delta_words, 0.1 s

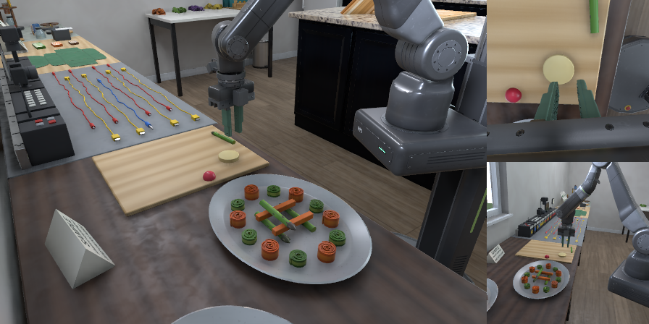R -34 369 837, 0 100 0, 76 0 65, 24. Camera 461, -1 49 87, 100 2 0

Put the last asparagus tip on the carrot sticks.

R left 17 down 3 away 52 ccw 1
